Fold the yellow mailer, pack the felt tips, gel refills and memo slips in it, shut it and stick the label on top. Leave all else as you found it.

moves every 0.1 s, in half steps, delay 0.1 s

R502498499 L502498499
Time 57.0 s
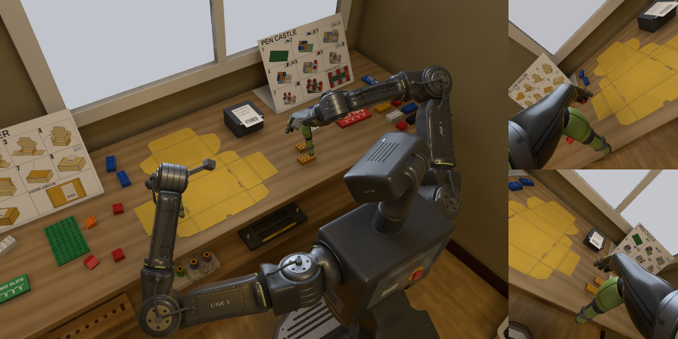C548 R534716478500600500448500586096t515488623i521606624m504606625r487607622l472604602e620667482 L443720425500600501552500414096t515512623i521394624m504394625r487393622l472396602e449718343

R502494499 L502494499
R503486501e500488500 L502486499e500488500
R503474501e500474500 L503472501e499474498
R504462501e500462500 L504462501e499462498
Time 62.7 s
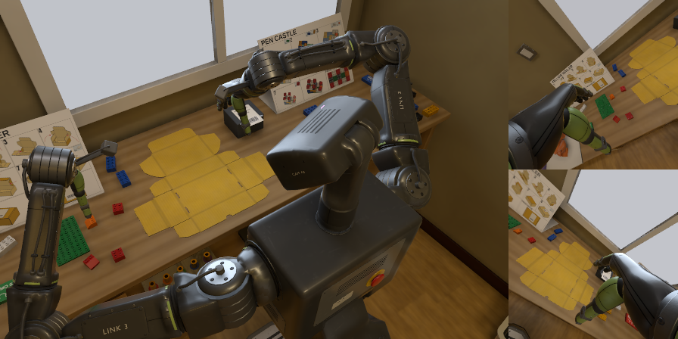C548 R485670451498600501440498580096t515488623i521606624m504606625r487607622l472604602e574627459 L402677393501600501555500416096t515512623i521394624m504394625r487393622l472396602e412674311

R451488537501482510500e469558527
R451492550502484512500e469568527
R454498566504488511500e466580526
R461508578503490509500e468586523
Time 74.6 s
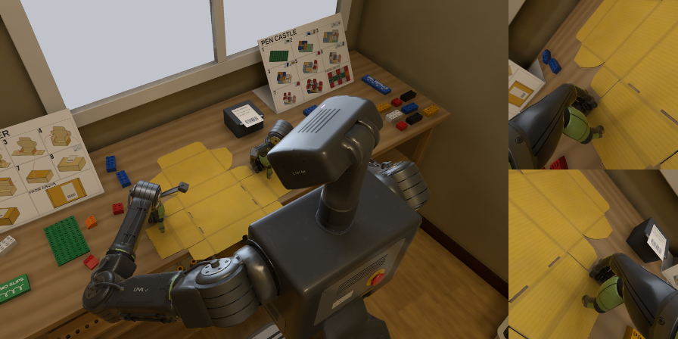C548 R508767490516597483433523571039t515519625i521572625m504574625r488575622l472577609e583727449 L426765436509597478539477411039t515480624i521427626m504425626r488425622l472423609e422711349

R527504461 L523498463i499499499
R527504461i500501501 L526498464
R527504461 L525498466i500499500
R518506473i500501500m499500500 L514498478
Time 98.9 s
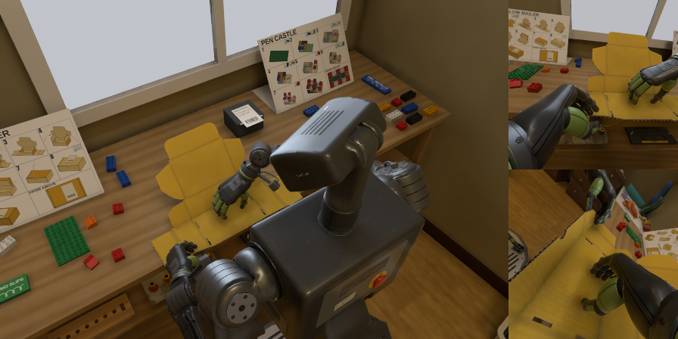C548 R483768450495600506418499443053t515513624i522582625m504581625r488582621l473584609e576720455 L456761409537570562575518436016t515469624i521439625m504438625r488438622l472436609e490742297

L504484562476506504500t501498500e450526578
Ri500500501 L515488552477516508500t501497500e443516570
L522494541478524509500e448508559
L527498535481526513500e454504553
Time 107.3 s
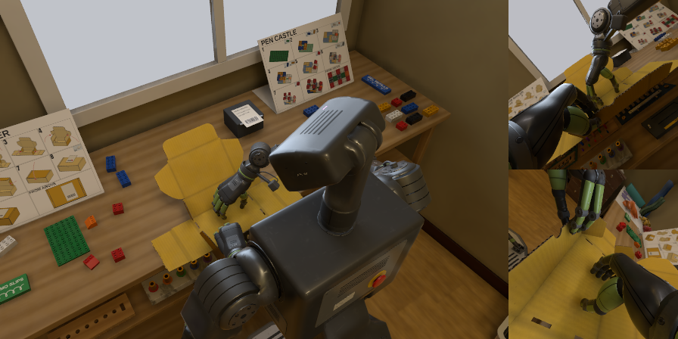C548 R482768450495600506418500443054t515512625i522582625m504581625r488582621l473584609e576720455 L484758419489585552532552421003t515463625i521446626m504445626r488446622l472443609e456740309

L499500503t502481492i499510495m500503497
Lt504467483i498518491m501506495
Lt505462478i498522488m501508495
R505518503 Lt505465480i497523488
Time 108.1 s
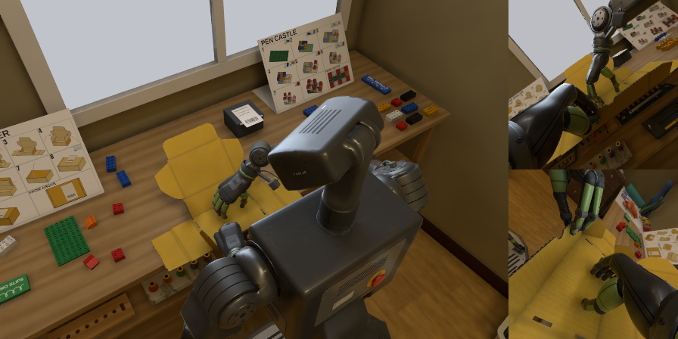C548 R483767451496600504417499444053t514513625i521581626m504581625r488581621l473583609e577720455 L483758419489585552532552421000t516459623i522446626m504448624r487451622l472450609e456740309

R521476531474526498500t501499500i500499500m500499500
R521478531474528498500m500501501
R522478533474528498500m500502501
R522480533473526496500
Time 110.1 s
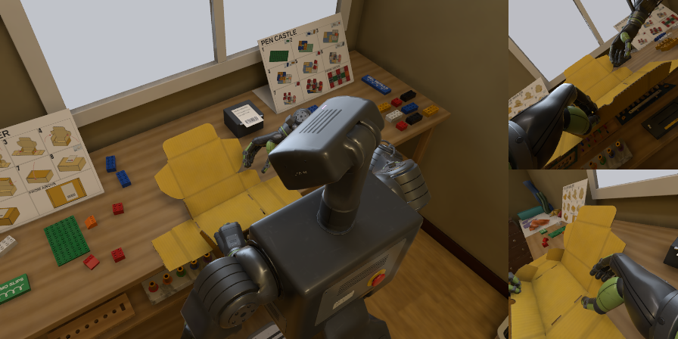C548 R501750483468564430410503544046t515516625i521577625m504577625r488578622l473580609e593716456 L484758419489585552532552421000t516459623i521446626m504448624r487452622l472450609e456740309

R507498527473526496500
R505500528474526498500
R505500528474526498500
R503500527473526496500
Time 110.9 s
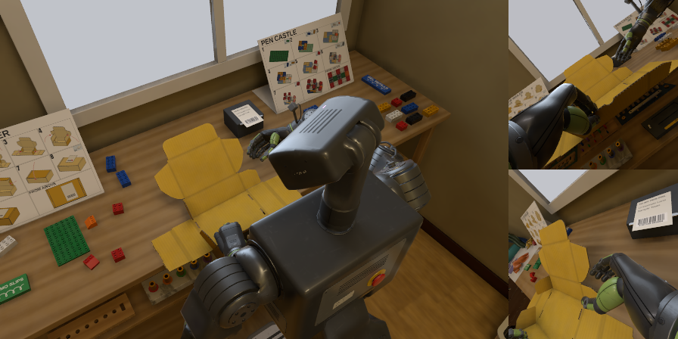C548 R501749495441537428434530569046t515516625i521577625m504577625r488578622l473580609e594717455 L484758419489585552532552421000t515459623i521446626m504449624r488452622l472450609e456740309

R493506523473526496500
R486506515478522499500
R468502492487512500500
R451498468496504499500
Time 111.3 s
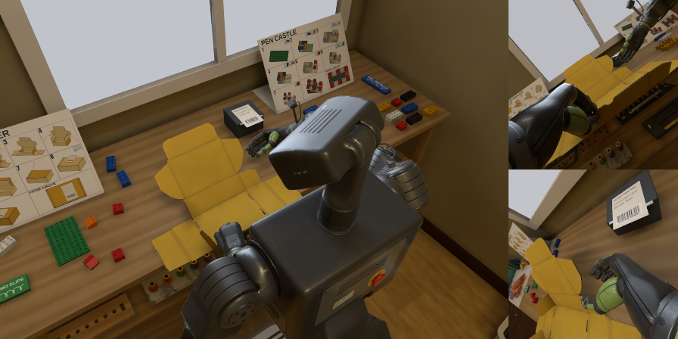C548 R499751501429525435449544573046t515516625i521577625m504577625r488578622l473580609e593718455 L484758419489585552532552421000t515459623i521446626m504449624r488452622l472450609e456740309

R444496460
R452496463e489502499
R473496477
R493496492
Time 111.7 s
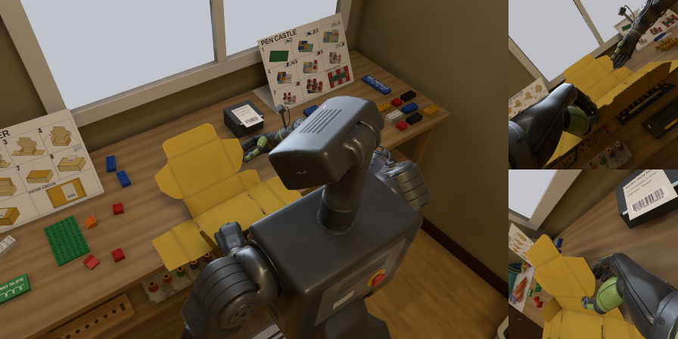C548 R488751494428524435450546573046t515516625i521577625m504577625r488578622l473580609e590719454 L484758419489585552532552421000t515459623i521446626m504449624r488452622l472450609e456740309

hold
hold
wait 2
L501498496
R501496497 L503498495
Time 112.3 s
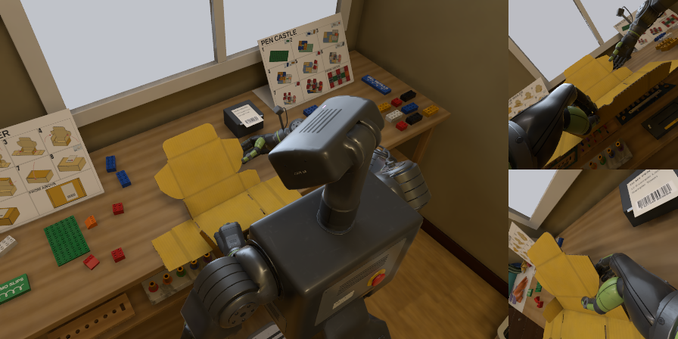C548 R488750493428524435450546573046t515516625i521577625m504577625r488578622l473580609e590719454 L484758419489585552532552421000t515459623i521446626m504449624r488452622l472450609e456740309

Lt502467482m501507497
hold
hold
R477494482t500503500i500499500r500498500l500498500
R459492465503500501500t500509499i500496500m500498500r500496500l500495500
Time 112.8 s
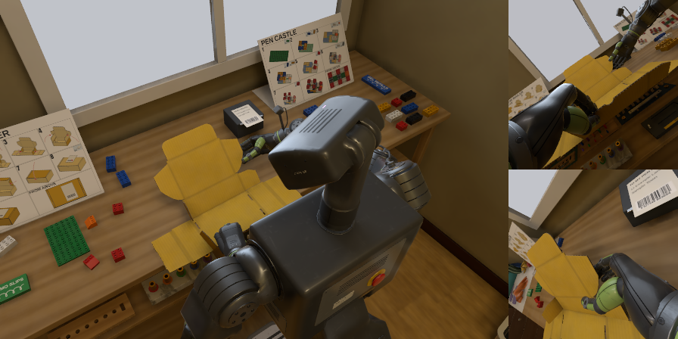C548 R488750493428524436450546573046t515516625i521577625m504577625r488578622l473580609e590719454 L484758419489585552532552421000t515459623i521446626m504449624r488452622l472450609e456740309

R473482456508500506500t500504500m500496500r500496500
R503476459516500511500t500509499i500496500m500497500r500495500l500495500
R521476461522500514500t501519496i500490498m500494499
R523482461522500514500t502522494i500488498m500494499r500496500l500497500
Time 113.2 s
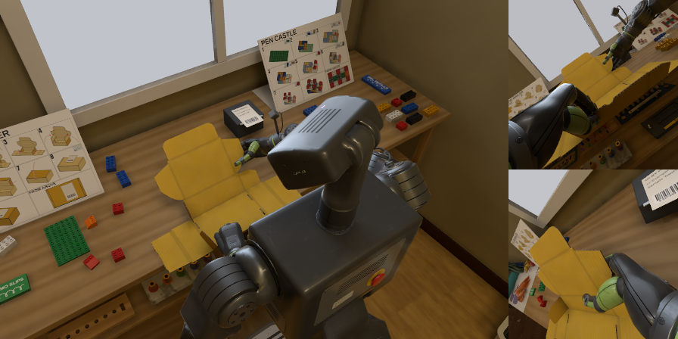C548 R483747486426525437448539576036t515523624i521574625m504574625r488574622l472575609e593721453 L484758419489585552532552421000t515459623i521446626m504449624r488452621l472450609e456740309

R522490465520500515500t502524491i500486496m500493498
R522496465520500515500t501510496i500494498m500497499
R522502465522500514500t500504499i500494499m500495499r500494500l500493500
R522506465522500516500t499500501m500496500r500494500
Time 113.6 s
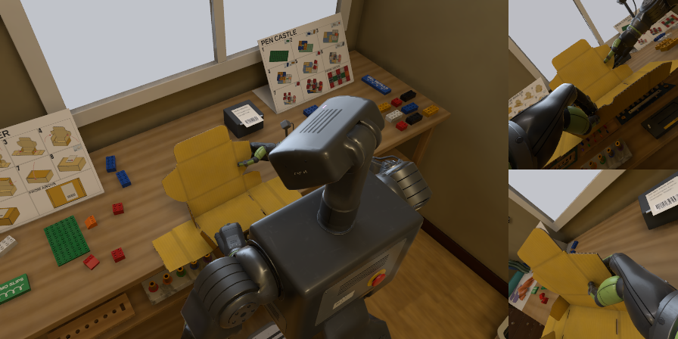C548 R488745478424527442445521581003t517547617i521562623m504567623r488570622l472572609e602724447 L484758419489585552532552421000t515459623i521446626m504449624r488452622l472450609e456740309

R522512465523500518500t500509496i499489497m500494499
R520518466522498516500t501514493i499489496m500495499
R512514479519498513500
R503512495513496508500t501516492i500485495m500494499r500497500l500497500
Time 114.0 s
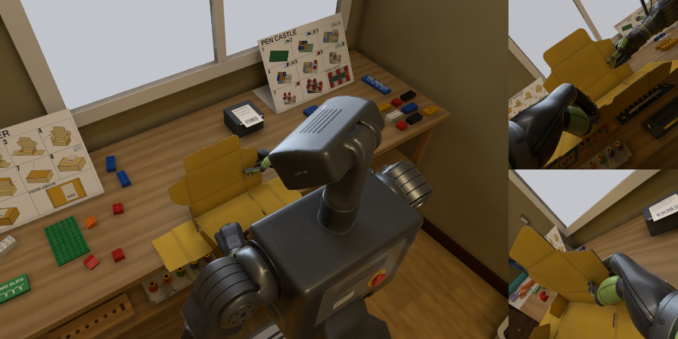C548 R492746472420527446444500583000t518548618i521561623m504562623r488564622l472566609e607730437 L484758419489585552532552421000t515459623i521446626m504449624r488452622l472450609e456739309

R497510503511496507500t500517491i500483494m500493498
R495510504511496507500t500518490i499481493m501492498r500496500l500496500
R495508504511496507500t500519489i498479492m501492497r500496500l500497500
R495508504511496507500
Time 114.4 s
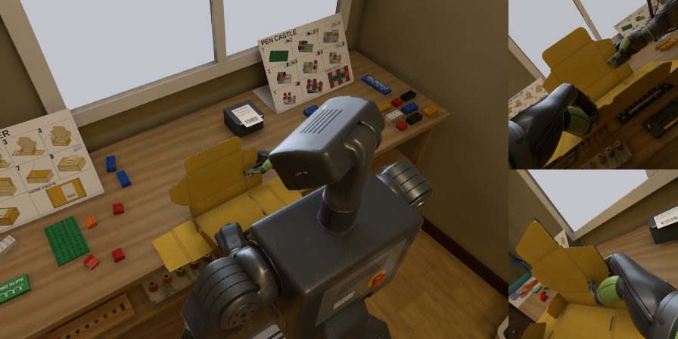C548 R492747472419527448443488581000t519549618i522561624m504560623r488561622l472562609e604735432 L484758419489585552532552421000t515459623i521446626m504449624r488452622l472450609e456740309

R495508504511496507500t499520489i499478491l500498500
R496508501510496505500i500477491r500499500
R498508501
R497506499502498499500t498521488i498476490m500493498r500498500l500498500 Lt501468483i498526486r501507496
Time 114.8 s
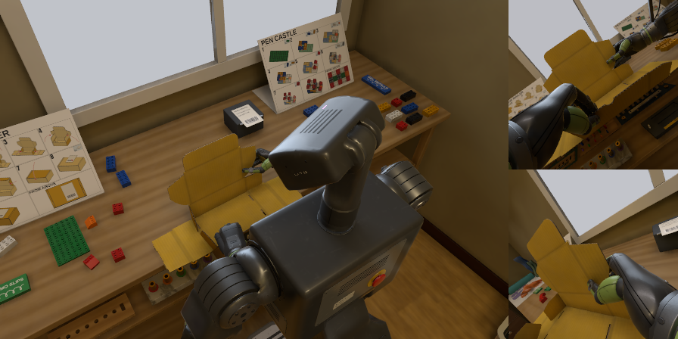C548 R492747473419527448442478579000t520550618i522562625m505558623r488558622l472560609e600738430 L484758419489585552532552421000t515459623i521446626m504449624r488452622l472450609e456740309

R497504499
R497506499500498500500t494524485i490479490m500496498
hold
R499508498
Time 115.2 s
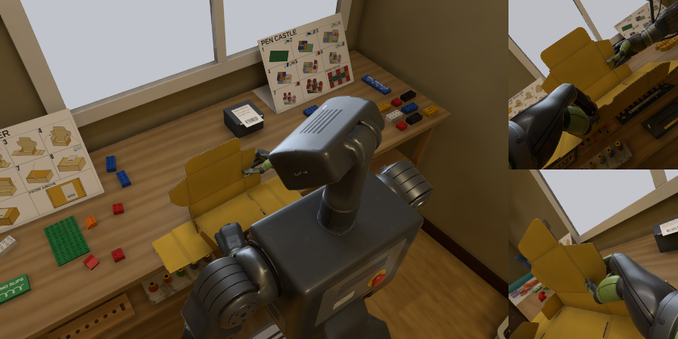C548 R491748473419528448442477578000t524548619i528560625m505557623r488556622l472558609e599738430 L484758419489585552532552421000t515459623i521447626m504449624r487453621l472450609e456740309

Rt495521487i496476489m500494498
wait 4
L498500501
Rt494521488i496475489
hold
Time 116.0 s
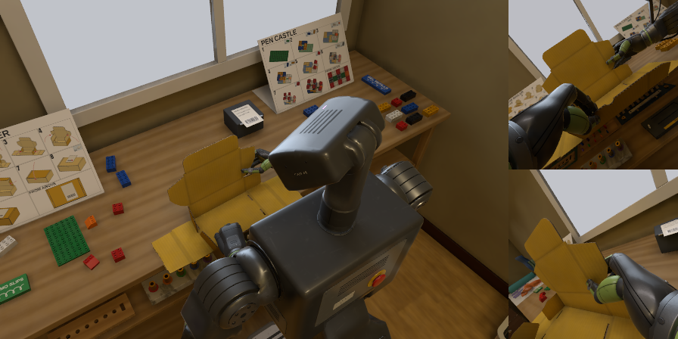C548 R491748473419527448442477578000t522550619i524561626m504558624r488556622l472558609e599738430 L484758419489585552532552421000t515459623i521447626m504449624r487453621l472450609e456740309

hold
Lt500482493i499514494m500503498r501503499
Lt500499500i500501500m500501500r500501500
Lt500502500i500498500m500498500r500498500l500498500
L501500502t500503500i500496500m500496500r500495500l500495500
Rt493521487i496474488 Lt499510500i500486501m500488501r499485500l500488500
Lt499514500i500485499m500486501r500485500l499484500
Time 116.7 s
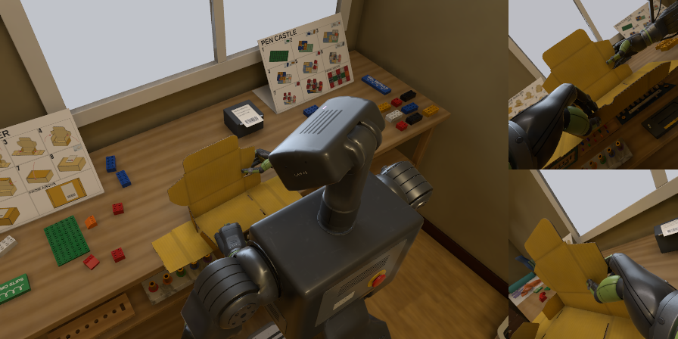C548 R491748473419527448442477578000t522550619i524562626m504558624r488556622l472558609e599738430 L484758419489585552532552421004t516463624i522443626m504446624r487449621l473447609e456740309

Lt499510500i499491499r501490500l500489500
Lt500504500i499498499r501492500l500492500
Rt493520488
Li500501500l500497500
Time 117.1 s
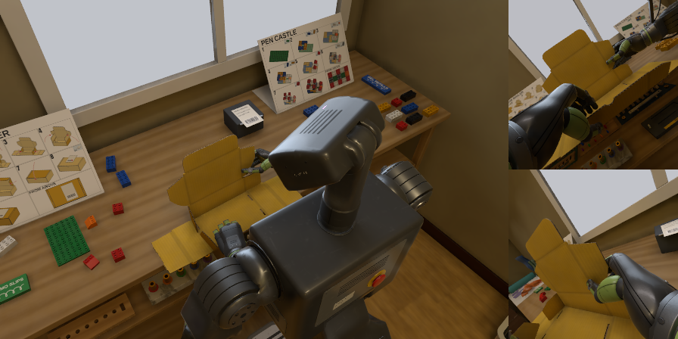C548 R491748473419527448442477578000t521550619i522562625m504558624r488556622l472558609e599738430 L484758419489585552532552421027t515474624i521432625m504433625r488434621l472432609e456740309

hold
hold
Rt492520488m501495498 L501488497t500502500i500498500m500497500r500498500l500497500
L506468494
L509454491500498500500t500505500i500496500m500495500r500496500l500496500
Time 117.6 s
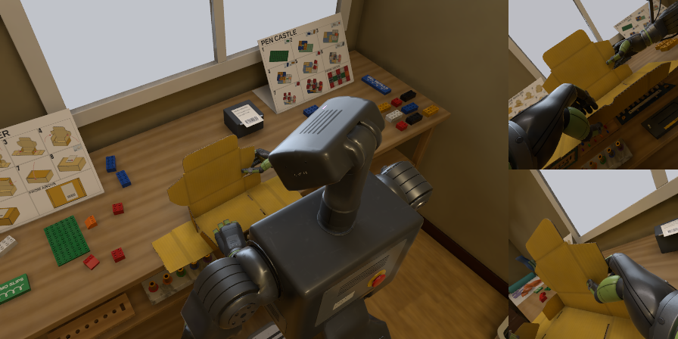C548 R491748473419527448442476578000t520550619i522562626m504558624r488556622l472558609e599738430 L484757419489585552532552421027t515474624i521432625m504432625r488431621l472430609e456740309

L511450490l500497500
L494462481504500494500t500512500i500489500m500489500r500489500l500489500
L461480465514508485500t500515500i500485500m500485500r500486500l501487500
Rt491519488 L438496453517512475500r500487500e407404411
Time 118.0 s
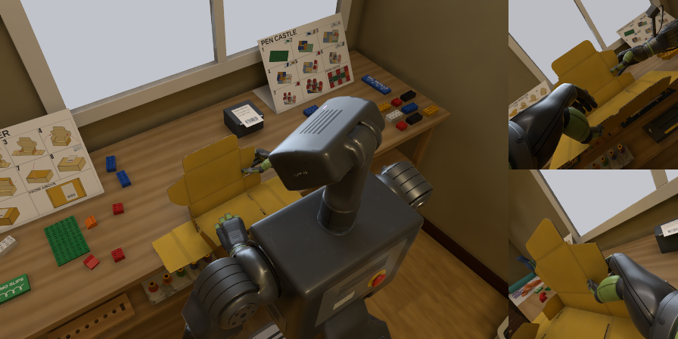C548 R491748473419527448442477578000t520550619i521562626m505558624r488556622l472558609e599738430 L485748416490584553534553422040t515480624i521426625m504426625r488426622l472423610e457740308

L431504451515512470500t500507500
L435510456510508467500l500498500
L441518463501502466500l499498500
L450520470493496466500
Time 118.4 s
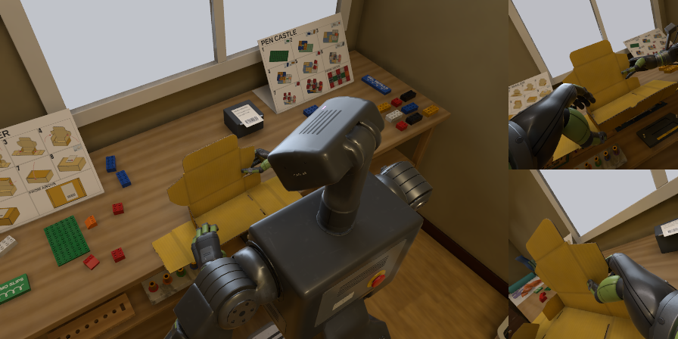C548 R491748473419527448442477578000t520550619i521562626m505558624r488556622l472558609e599738430 L472748406511578562539554425064t515493624i521414625m504414625r488413622l473412609e440718291

L461522477486492471500
L471522482481488475500
L478520486477486476500
L485516488476486478500
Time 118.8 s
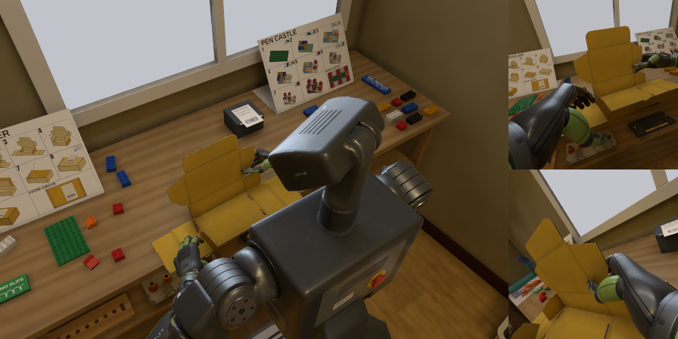C548 R491748473419527448442477578000t520550619i521562626m505558624r488556622l472558609e599738430 L464753400526578556553537424065t515493624i521414625m504413625r488413622l472411609e434707287

Rt490519488i498473487m500495498 L489516487473486482500
L492514488472486484500
L496512489472486484500
L498512488472486484500
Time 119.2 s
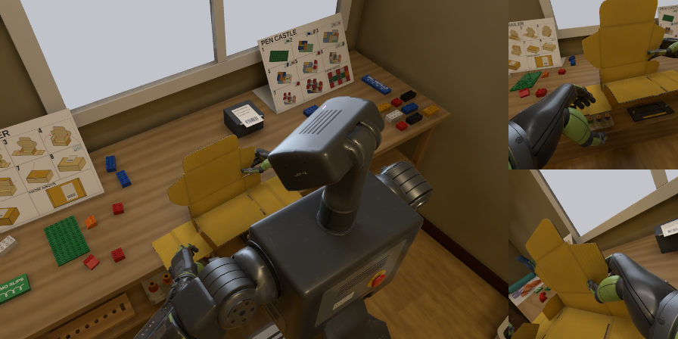C548 R491748473419527448442477578000t520550619i522562626m505558624r488556622l472558609e599738430 L461757397533583544565514425065t515493624i521414625m504413625r488413622l472411609e429703290

L498512488472486484500
L501508489477488489500
Le493500511
hold
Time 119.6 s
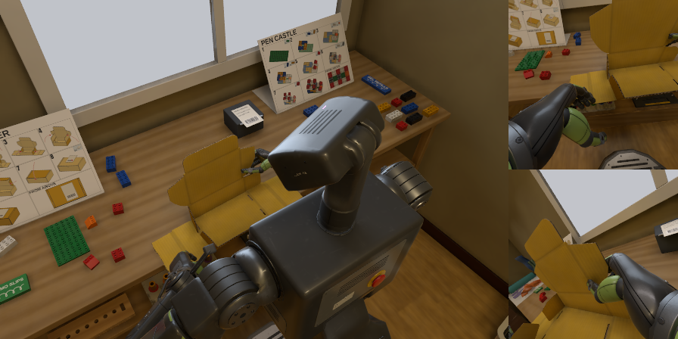C548 R491748473419527448442477578000t520550619i523562626m505558624r488556622l472558609e599738430 L461759393538587531573492432065t515493624i521414625m504413625r488413622l472411609e427703293

hold
hold
Le507508496
Le523522486
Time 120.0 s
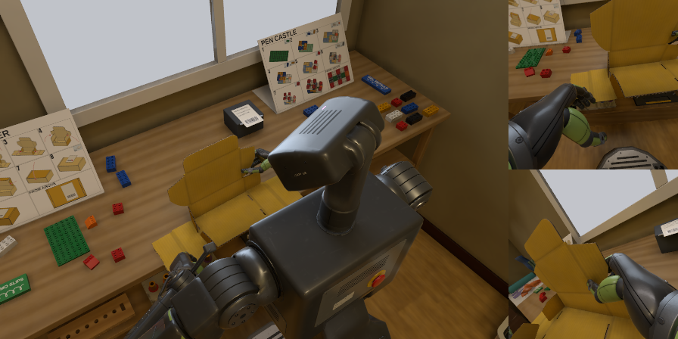C548 R491748473419527448442477578000t520550619i523562626m505558624r488556622l472558609e599738430 L461759393538587531573492432065t515493624i521414625m504413625r488413622l472411609e427703294

L501498502e535534480
Le544540479
Le550546479
L501500502e557548481
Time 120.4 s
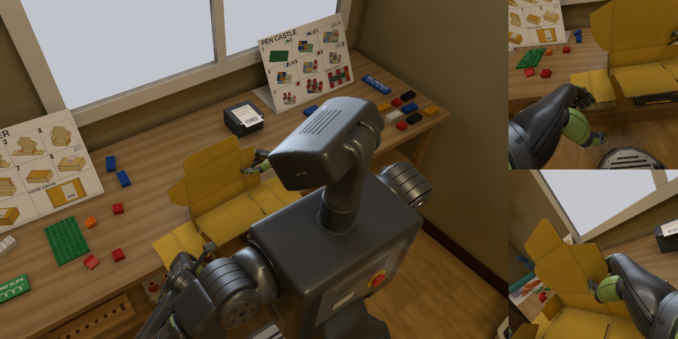C548 R491748473419527448442477578000t520550619i523562626m505558624r488556622l472558609e599738430 L461759393539587531573491432065t515493624i521414625m504413625r488413622l472411609e433709290

Le564550483
Le571554487
L501498502e575554492
Le579552497
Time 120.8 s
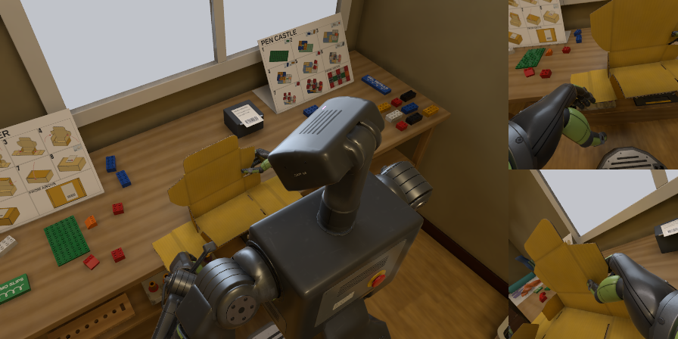C548 R491748473419527448442477578000t520550619i523562626m505558624r488556622l472558609e599738430 L461760393539587530573491432065t515493624i521414625m504413625r488413622l472411609e446720286

L499498503e583552504
L499500503499500503500e588550511
Le590546518
Le592542524
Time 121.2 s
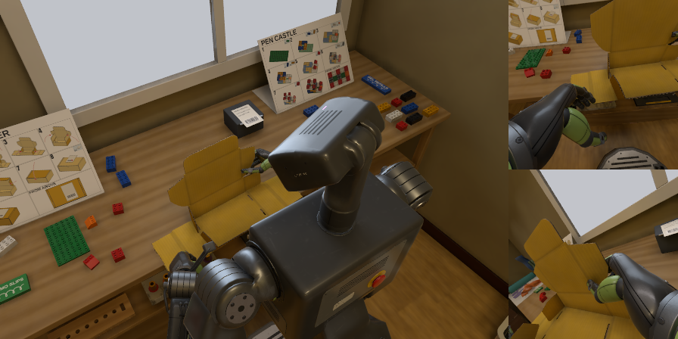C548 R491748473419527448442477578000t520550619i523562625m505558624r488556622l472558609e599738430 L461759393539587530573491432065t515493624i521414625m504413625r488413622l472411609e464731287

L499500503e592540530
Le591536539
Le591532546
L499498503e590528554
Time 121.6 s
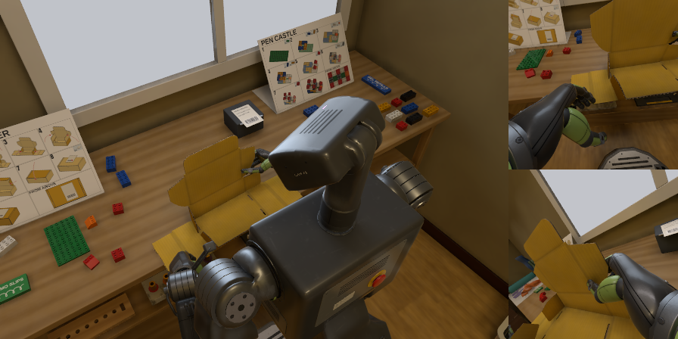C548 R491748473419527448442477578000t520550619i523562625m505558624r488556622l472558609e599738430 L461759393539587530573491432065t515493624i521414625m504413625r488413622l472411609e484739293

Le588522561
Le585516565
L498500501e561508551
Le527502525
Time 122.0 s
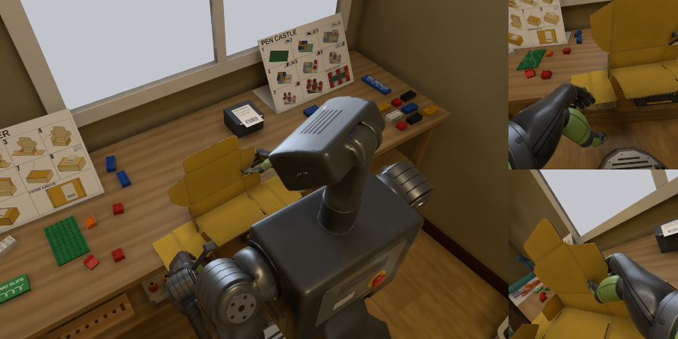C548 R491748473419527448442477578000t520550619i523562625m505558624r488556622l472558609e599738430 L461759393539587530573491432065t515493624i521414625m504413625r488413622l472411609e502744306

hold
hold
Ri497472486
hold
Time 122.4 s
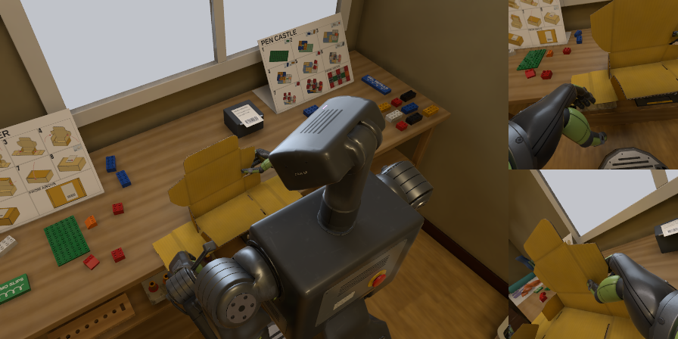C548 R491748473419527448442477578000t520550619i523562625m505558624r488556622l472558609e599738430 L461759393539587530573491432065t515493624i521414625m504413625r488413622l472411609e506744309

L495508497509496495500e498494475
L489520491521494487500e494482445
L485526482526492483500e492472425
L487524475528492482500e490464419
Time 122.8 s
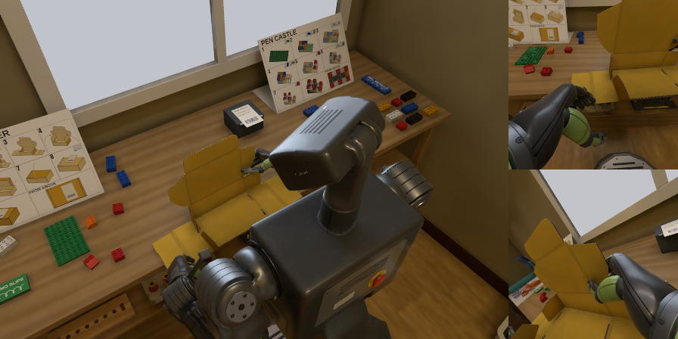C548 R491747473419527448442476578000t519550619i521562625m505558624r488556622l472558609e599738430 L460762392543581539574493433065t515493624i521414625m504413625r488413622l472411609e505743303

L490522470528492482500e486458420
L489522468528492482500e479456423
L490522470528494482500e470456430
L489522472528494482500e475464449
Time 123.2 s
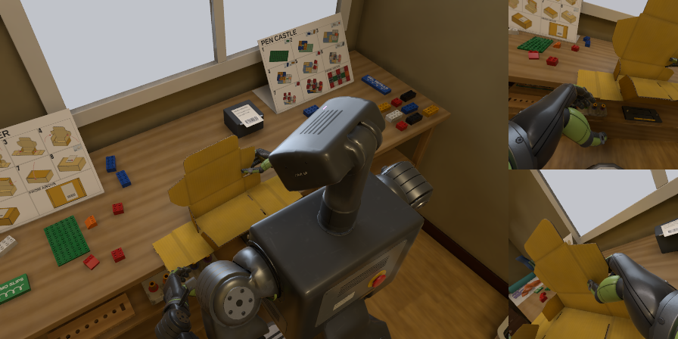C548 R491747473419527448442476578000t519550619i521562625m505559624r488556622l472558609e599738430 L458766386550565557577497437065t515493624i521414625m504413625r488413622l472411609e502734287

L484522478527492480500
L480524484527492480500
L475526496527492480500e498518520
L471526508527494480500e494530534
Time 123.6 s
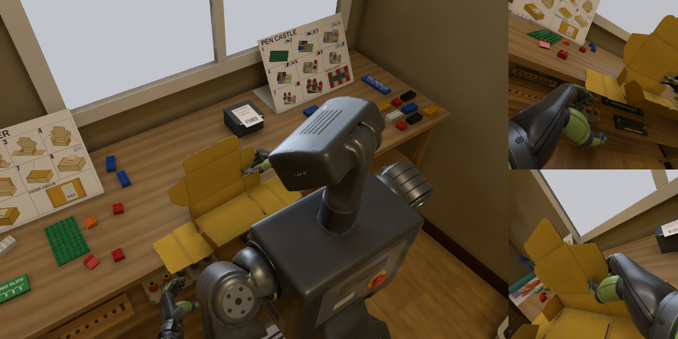C548 R491747473419527448442476578000t519550619i521562625m505559624r488556622l472558609e599738430 L454771382554545571580499440065t515493624i521414625m504413625r488413622l472411609e498730280

L463526523528494482500e479536545
L460528537528494482500e469540552
L481520551517496488500e475532546
L513504557e490518527
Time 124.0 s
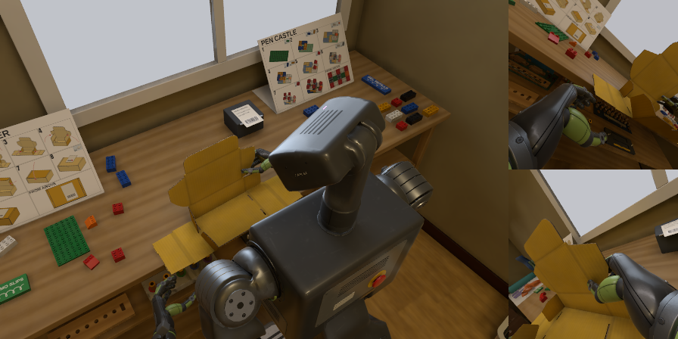C548 R491747473419527448442476578000t519550619i521562625m505559624r488556622l472558609e599738430 L447776387555522581583500444065t515493624i521414625m504413625r488413622l472411609e494737290

L521480544500500500500e496500501
L512456523e492490484
L508440510e490482470
L509436508t500501500i500499500m500499500r500499500l500499500e489480466
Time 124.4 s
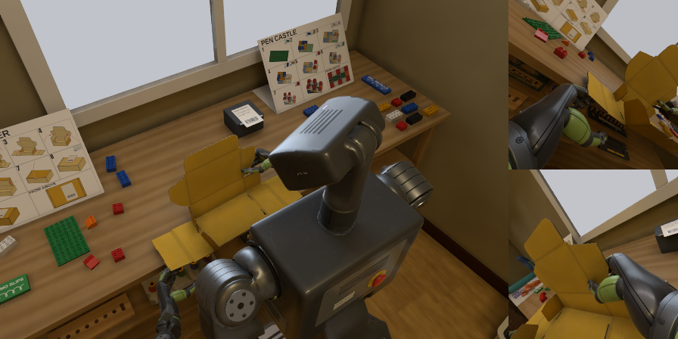C548 R491747473419527448442476578000t519550619i521562625m505559624r488556622l472558609e599738430 L450770395555521581583500444065t515493624i521414625m504413625r488413622l472411609e492738291

L512438511504500499500e492484475
L517444513508502499500t500503500i500496500m500497500r500497500l500497499
L522458516518504503500i500495500
L525474517527506506500t500503500i500495500m500497500r500497500e539520535
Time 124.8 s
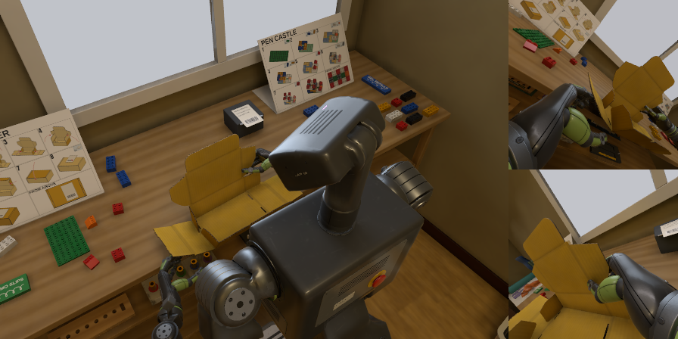C548 R491747474419527448442477578000t519550619i521562625m505559624r488556622l472558609e599738430 L453757397556518581582503443069t515495624i520411625m504411625r488411622l473409609e490735286

L525482519530504509500t500503500i501495500m500497500r500497500l500497499e534522537
L524484522525502513500t500503500i501495500m500497500r500497500e520516529
L527488523513498521500t500504500i501494500m500496500r500496500l500497499e513506513
L530490526501494529500l500497499e508498497
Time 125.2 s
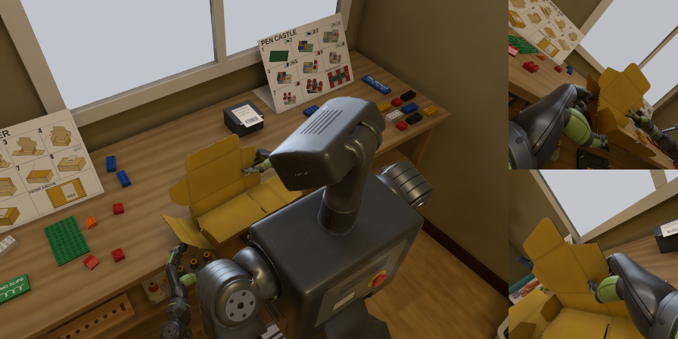C548 R491747474419527448442477578000t519550619i521562625m505559624r488556622l472558609e599738430 L459753401556507582580520444077t515498624i521405625m504408625r488407622l472406607e497739292

L534492531494490532500t500503500i501496499m500497500e511496494
L533494535494488532500t500499500i501501500m500501500r500501500l500501500e515498501
L532496538497486528500t500495500e523502511
L528498539501488523500t500489501i500506501m500504500r500504500l500502501e525506519
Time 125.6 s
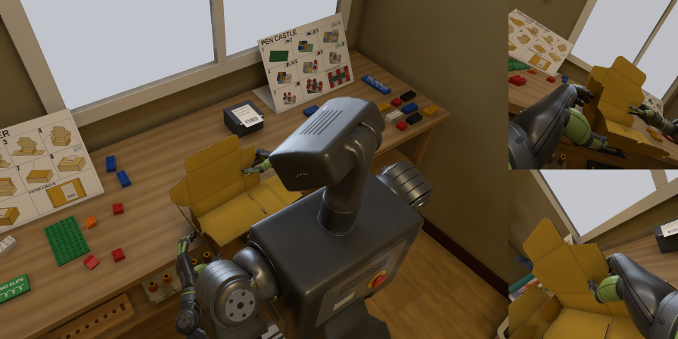C548 R491747473419527448442476578000t519550619i521562625m505559624r488556622l472558609e599738430 L465752408546522586578537449082t515500624i521402625m504406625r488406622l473406607e500738292

L519498532501492516500t501480500i499511501m500506500e517506520
L507498521500498513500t501475498i499514501m500508500r500505500l499501500
L501500515499502511500t502474497i499515501m500508500
L498500513501502510500t501485498i500509501m500504500l500502501
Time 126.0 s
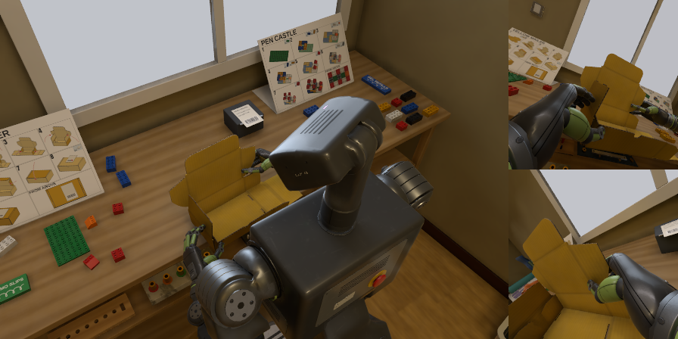C548 R491747473419527448442476578000t519550619i521562625m505559624r488556622l472558609e599738430 L468752413539526588575547453051t516479624i521413626m504413625r488410622l473409608e504739296

L497498511500502513500t500492498i500511498m500510499r500505500l500503501
L497496511499502515500t500499499i500507498r500512500l500510501e479504501
L497496511496502520500t499503500i501505499m500505500r500510500l499508501
R499514498 L497496511495502523500t499508501i501501500m500500501r500505500l500505500
